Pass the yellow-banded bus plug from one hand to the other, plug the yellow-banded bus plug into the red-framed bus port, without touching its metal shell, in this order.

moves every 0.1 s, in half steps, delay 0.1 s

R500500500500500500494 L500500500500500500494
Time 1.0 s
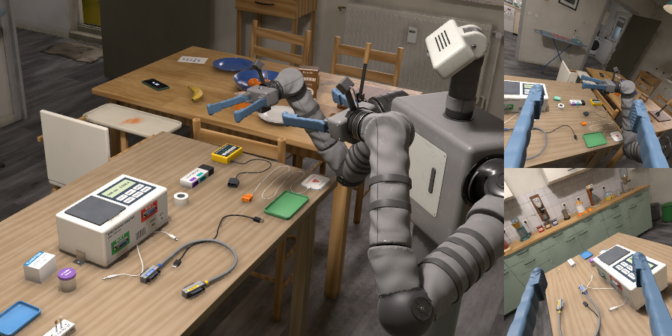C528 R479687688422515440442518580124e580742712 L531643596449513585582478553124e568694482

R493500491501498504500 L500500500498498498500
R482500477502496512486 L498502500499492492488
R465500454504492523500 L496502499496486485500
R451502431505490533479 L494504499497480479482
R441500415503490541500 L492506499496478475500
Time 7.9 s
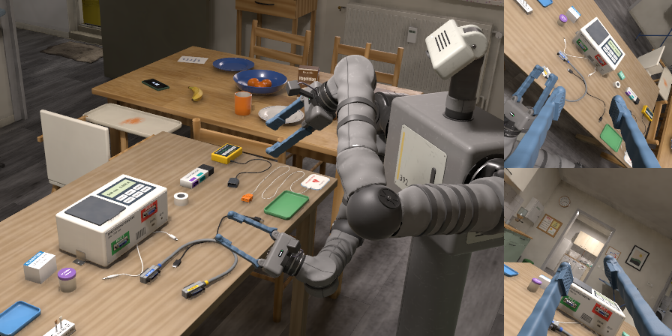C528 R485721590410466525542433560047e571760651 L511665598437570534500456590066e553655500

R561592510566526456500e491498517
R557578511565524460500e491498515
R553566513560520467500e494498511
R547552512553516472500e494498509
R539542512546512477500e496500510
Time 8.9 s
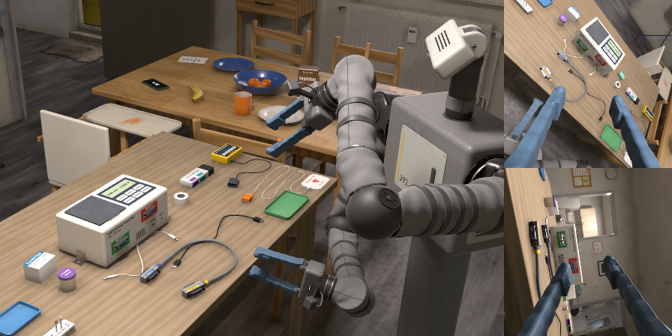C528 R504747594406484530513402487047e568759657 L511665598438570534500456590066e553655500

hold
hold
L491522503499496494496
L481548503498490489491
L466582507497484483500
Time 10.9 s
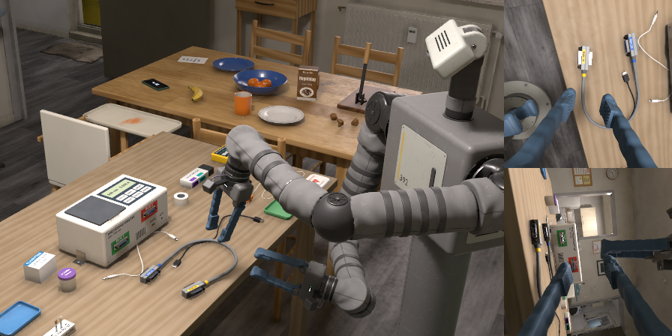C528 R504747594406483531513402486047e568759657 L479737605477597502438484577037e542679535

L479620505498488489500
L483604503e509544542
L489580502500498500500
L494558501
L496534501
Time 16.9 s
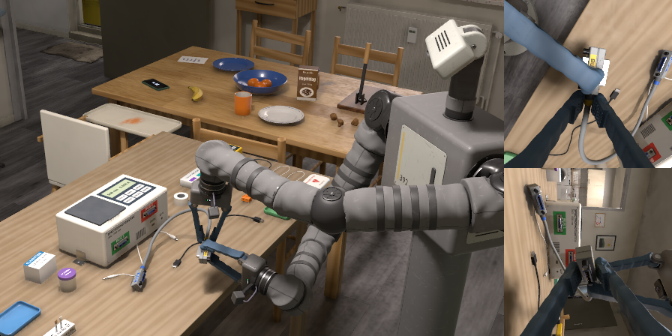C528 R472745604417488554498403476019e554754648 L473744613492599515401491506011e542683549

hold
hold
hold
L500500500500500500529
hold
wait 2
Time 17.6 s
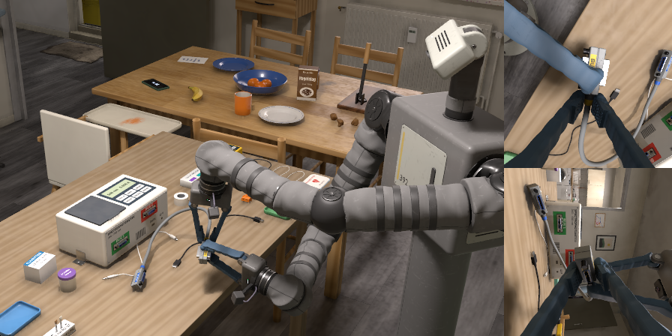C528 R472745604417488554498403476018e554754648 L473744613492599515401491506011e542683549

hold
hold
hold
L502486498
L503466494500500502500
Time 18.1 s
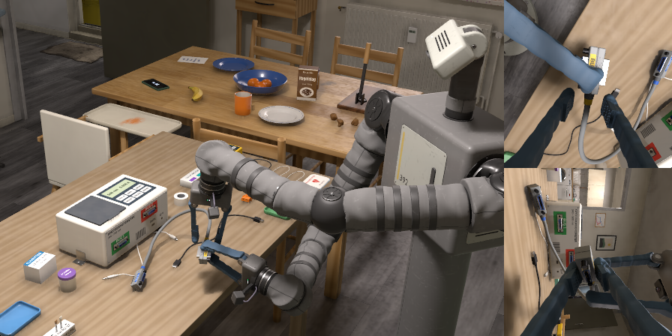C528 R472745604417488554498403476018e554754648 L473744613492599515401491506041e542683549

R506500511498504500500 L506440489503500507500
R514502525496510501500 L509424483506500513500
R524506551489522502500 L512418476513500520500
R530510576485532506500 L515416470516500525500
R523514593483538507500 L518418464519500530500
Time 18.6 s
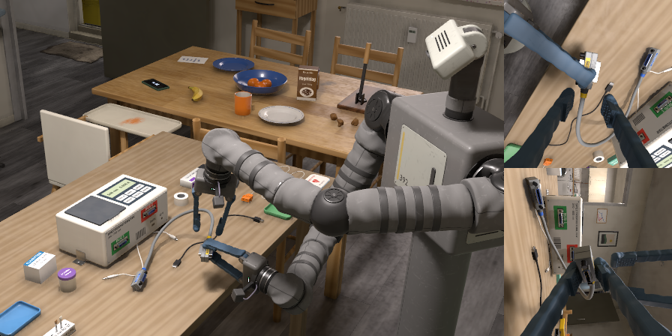C528 R473746608420490559497402479018e556755648 L474733611485597517401484506041e542679540

R509516603483542507500 L521420461519500532500
R487516601481544507500 L520430467518500527500
R472518599481544507500 L515444472515500523500
R454516594483538507500 L509464483510500514500
R441516590487528504500e456482497
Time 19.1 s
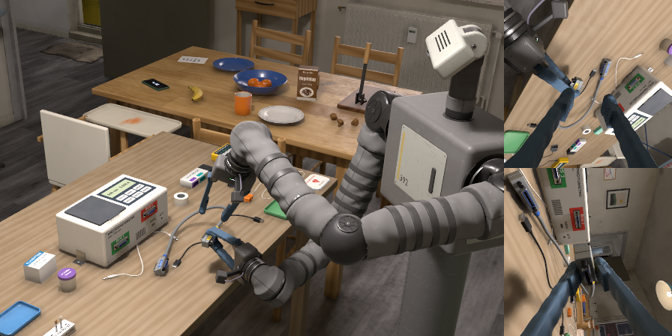C528 R474749628440496580498400493018e561757644 L478717604465589529407463502041e545681517

R428514583491516503500
R418512582
R410508577
R407506574498500500500
R408504568
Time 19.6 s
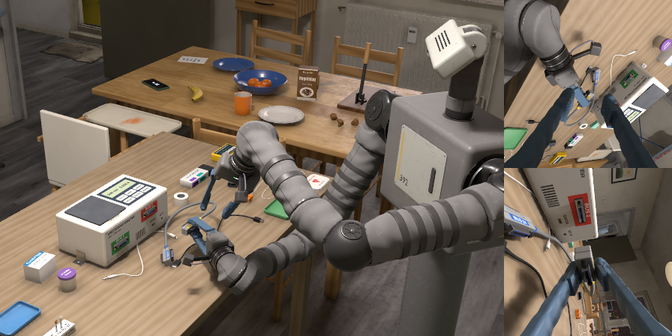C528 R460752645451499587500400499018e551753647 L478715602463587531408460501041e546682515

R413502561
R423502552
R434502542
R448502532
R462500522
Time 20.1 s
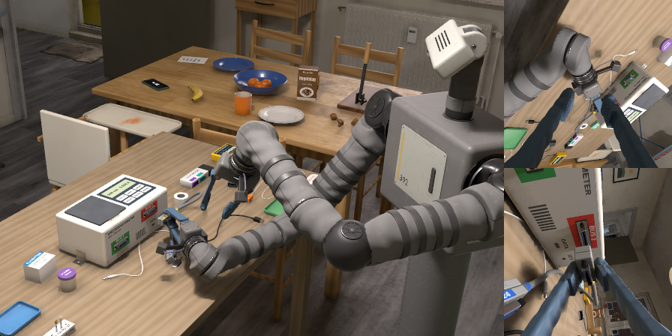C528 R442753657452500588500400500018e539746651 L478715603463587531408461501041e546682515

R477500515
R489500508
hold
hold
hold
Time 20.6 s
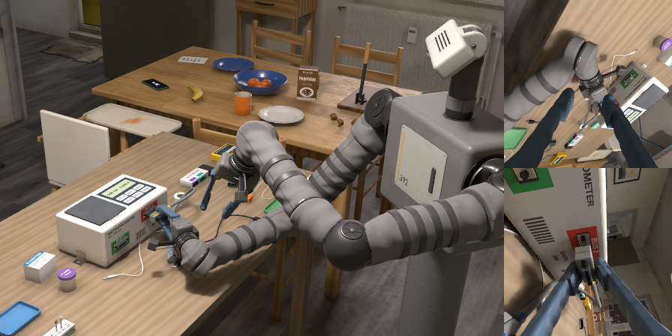C528 R437753660452500588499400500018e536744652 L478715603463587531408461501041e546682515

R496500501500498502500
R494500501499498504500
R491498503
R491500505499498504500
R489500506
R487500508
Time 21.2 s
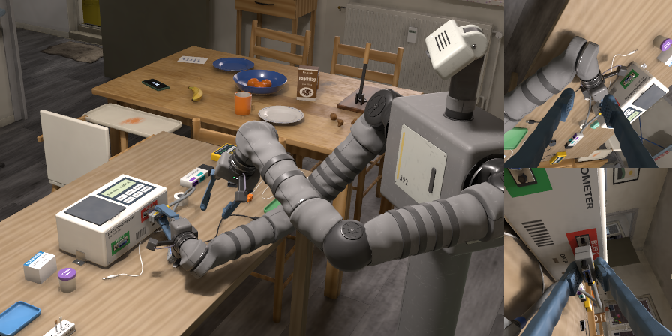C528 R437752661451500587501400500018e535744652 L478715602463587531408461501041e546682515

R482500511
R477500515500496500500
R473500518
R470500519
R473500518
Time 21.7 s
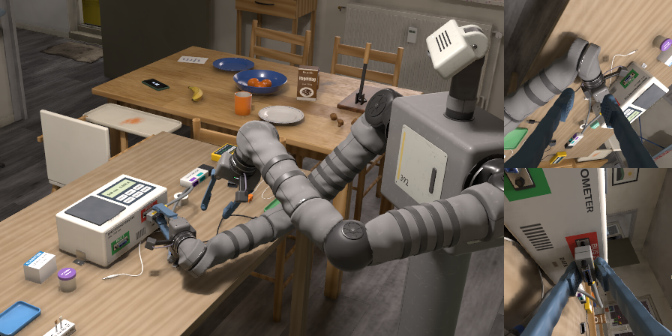C528 R435752661451499587501400500018e534743653 L479715602463587531408461501041e546682515

hold
hold
hold
R486500510
R493500505
R497500504
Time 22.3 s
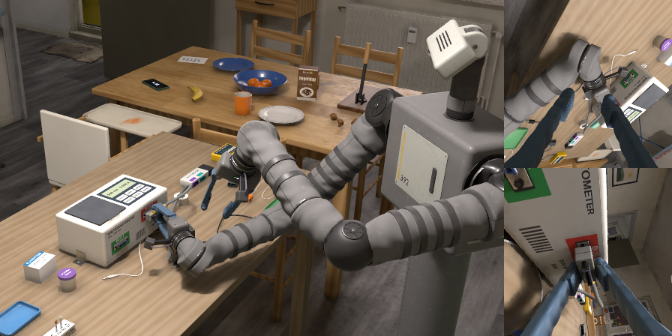C528 R434752662451499587501400499018e534742653 L479715602463587531408461501041e546682515

R500500502
R502500500
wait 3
R502500500500498502519
hold
hold
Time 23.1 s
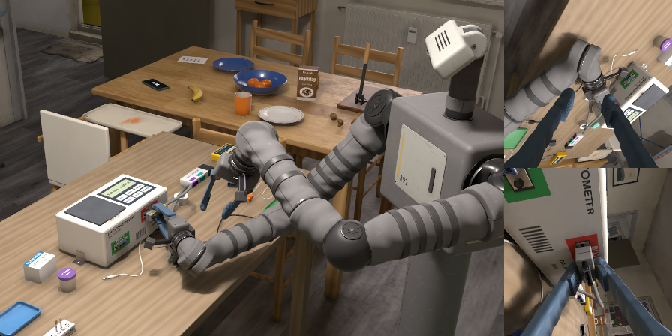C528 R434752662450499587501400500018e534743653 L478715602463587531408461501041e546682515

hold
hold
hold
R504500490500500500510
R512500476
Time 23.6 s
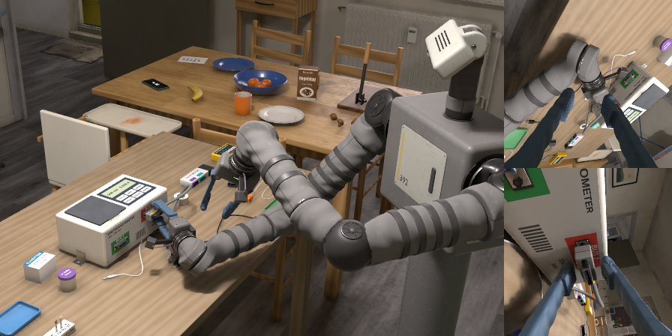C528 R435752662450499586502400500043e535743654 L478715603463587531408461501041e546682515

R526496456500500500508
R537490437
R543482426
R545474422500500500500
R540472430
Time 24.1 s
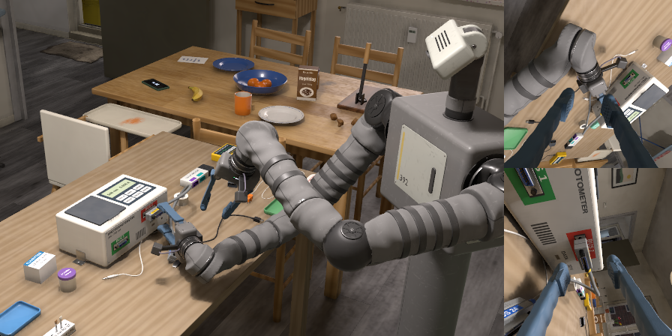C528 R440750651449499586502400500056e537745649 L478715602463587531408461501041e546682515

R534474441
R523482459
R514490476
hold
hold
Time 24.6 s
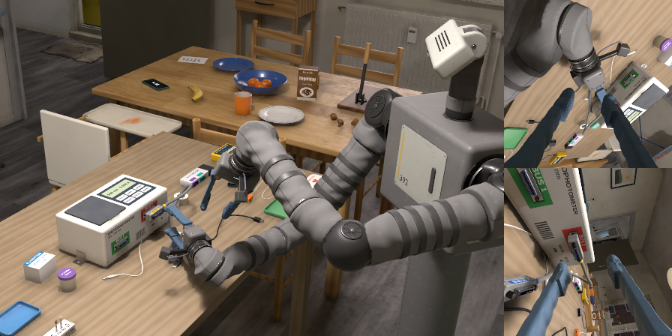C528 R446746642449500586501400500056e541746642 L478715602463587531408461501041e546682515

hold
hold
hold
hold
hold
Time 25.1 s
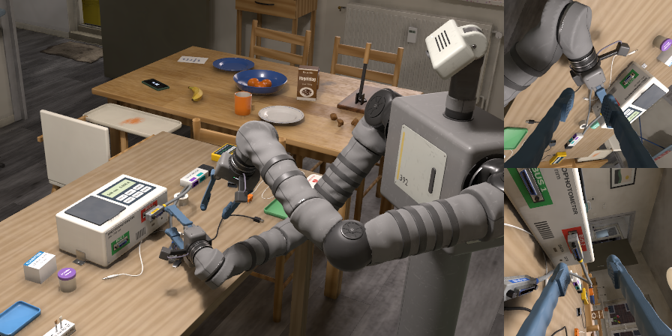C528 R446746641450499586502400500056e541746642 L478715603463587531408461501041e546682515

hold
hold
hold
hold
hold
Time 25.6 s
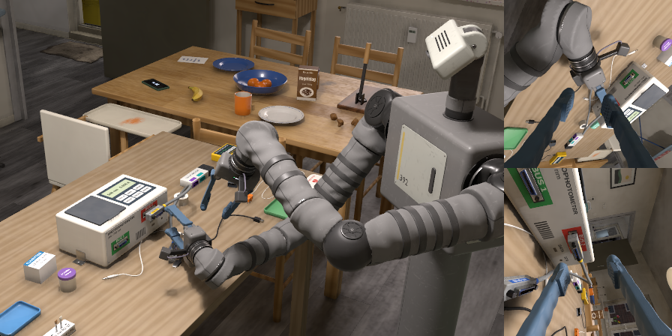C528 R446746641450499586502400500056e541746642 L478715602463587531408461501041e546682515

done
